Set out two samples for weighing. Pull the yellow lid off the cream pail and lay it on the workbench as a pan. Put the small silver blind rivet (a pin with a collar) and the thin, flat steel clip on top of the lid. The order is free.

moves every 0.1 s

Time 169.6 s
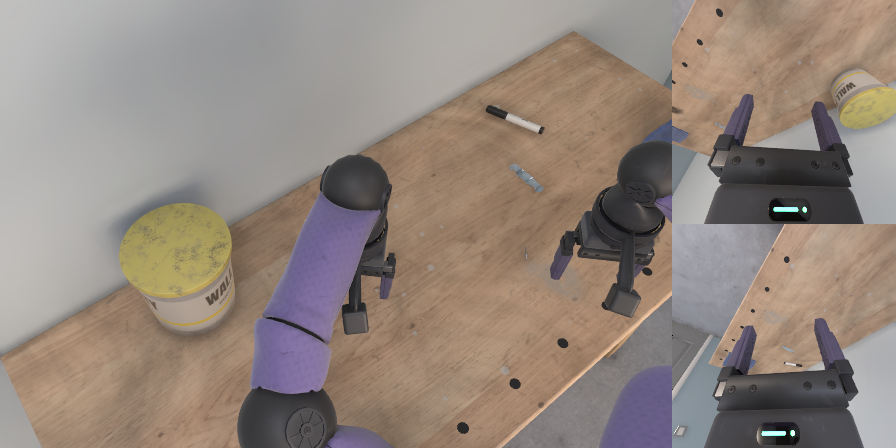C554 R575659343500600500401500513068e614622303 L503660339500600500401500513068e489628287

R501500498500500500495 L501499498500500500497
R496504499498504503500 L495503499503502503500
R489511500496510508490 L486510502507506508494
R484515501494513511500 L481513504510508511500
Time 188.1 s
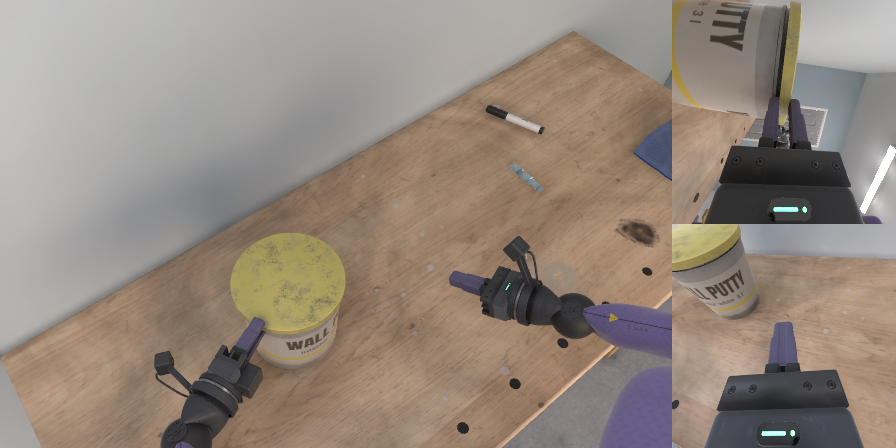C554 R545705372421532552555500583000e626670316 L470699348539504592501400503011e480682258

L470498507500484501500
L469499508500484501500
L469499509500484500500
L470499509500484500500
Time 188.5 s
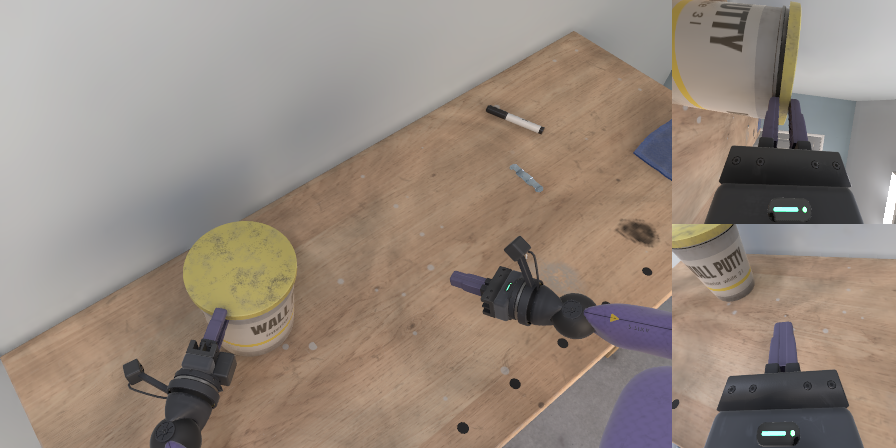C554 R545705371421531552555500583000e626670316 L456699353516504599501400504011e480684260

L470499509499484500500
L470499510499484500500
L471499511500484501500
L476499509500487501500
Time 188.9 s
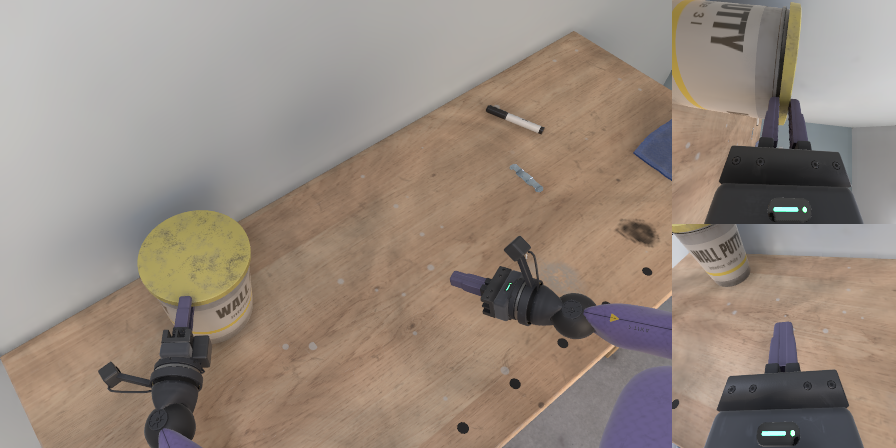C554 R545705372421532552555500583000e626670316 L442699358493504600500400504011e480685266

L483498506500491500500
L492498502500495500500
hold
hold
hold
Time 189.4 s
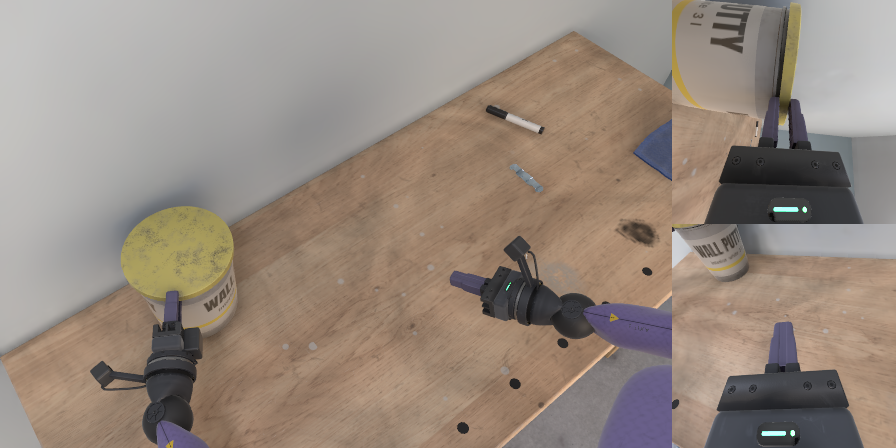C554 R545705372421531552555500583000e626670316 L438699359487504599500400504011e480685269

hold
L503498497
L504497496
L504497496
L503497497500500500500
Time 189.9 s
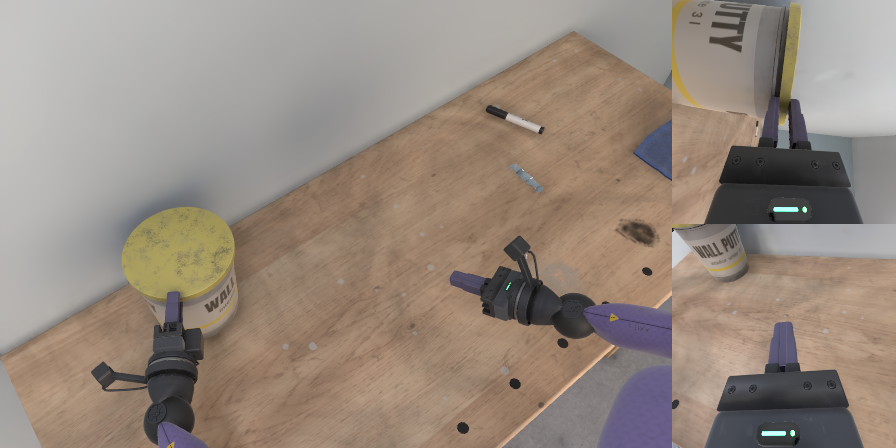C554 R545705372421531552555500583000e626670316 L439698359487504599500400504011e480685268

hold
hold
L502498498500500500510
L502498498500500500508
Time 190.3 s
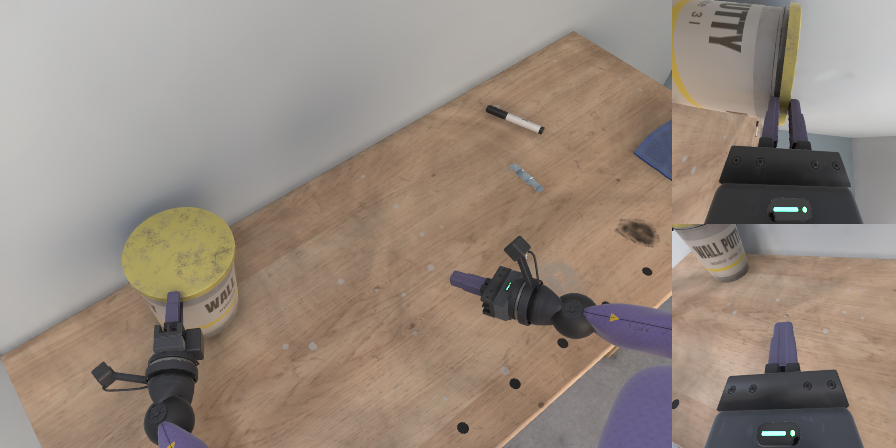C554 R545705372421531552555500583000e626670316 L439698359487505599500400505012e480685267

hold
hold
L502496498499500500500
L501490498494500499500
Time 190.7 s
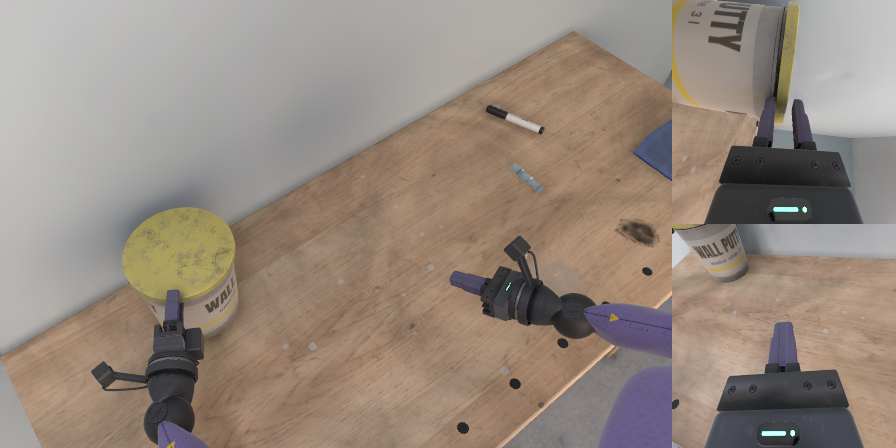C554 R545705372421531552555500583000e626670316 L439698359487505599500400505019e479684267

L501485499491500499500
L502485501494500500500
L503488501498500500500
L502493500
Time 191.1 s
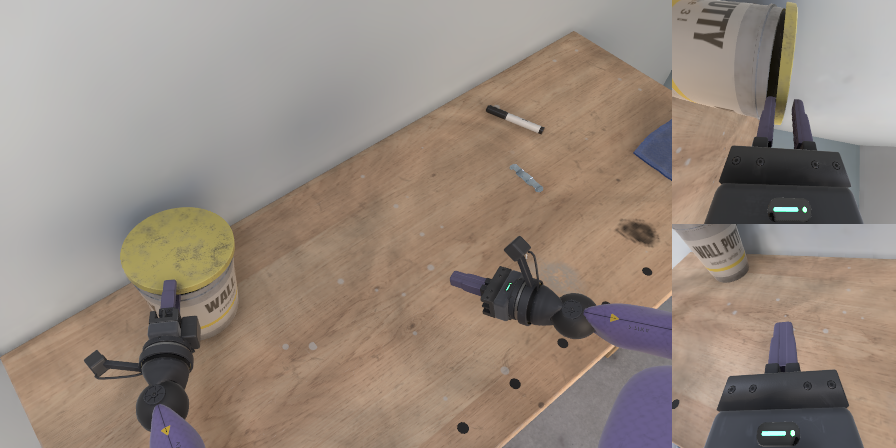C554 R545705372421531552555500583000e626670316 L439693360487514598499401514019e477675267

hold
L502497497500500500500
L502498497500500500481
hold
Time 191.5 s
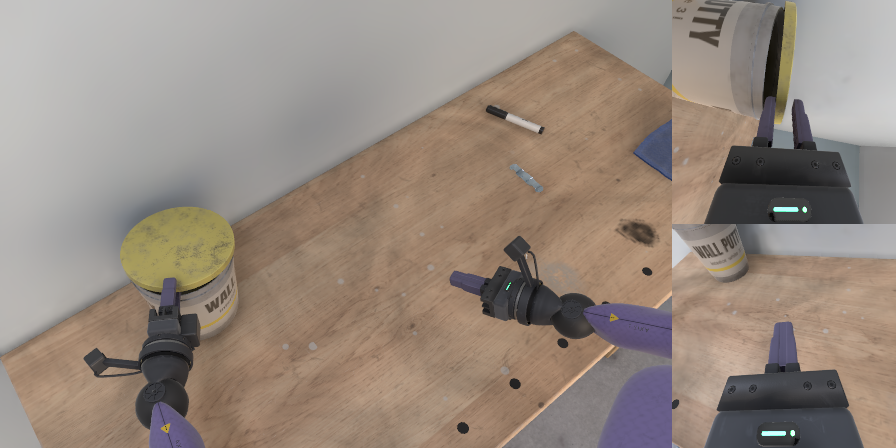C554 R545705371421531552555500584000e626670316 L439692360487514598499401514013e477675267

L502498498
hold
L502495498502500500500
L502486497508500501500
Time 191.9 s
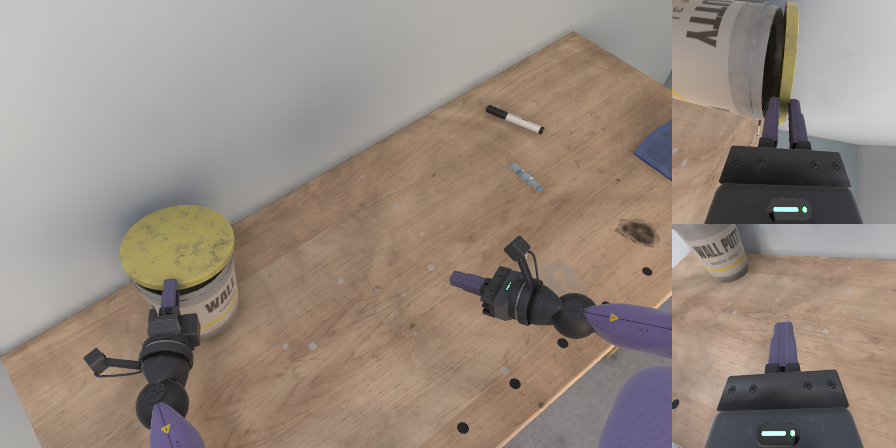C554 R545705372421531552555500583000e626670316 L439691360487512598499401512011e477676266

L502481496511500501500
L502487497508500501500
hold
hold
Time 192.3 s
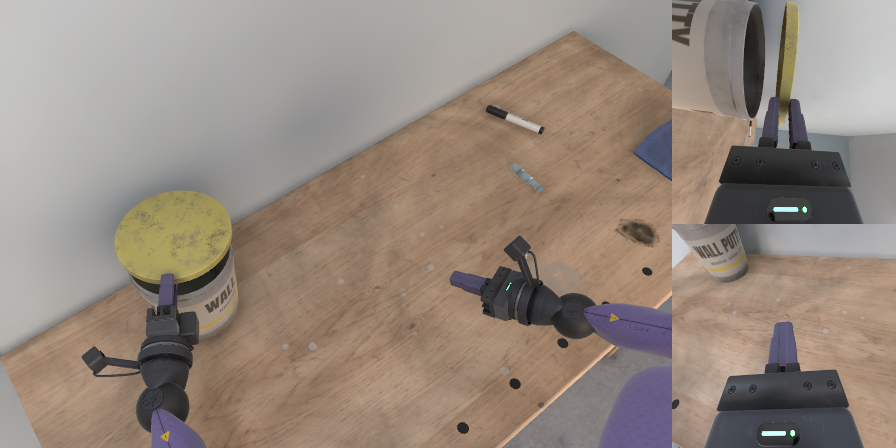C554 R545705371421531552555500583000e626670316 L439687359487502599500400502011e478679266

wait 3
L501498497
hold
hold
R512495504499505500510 L523494508500502500500
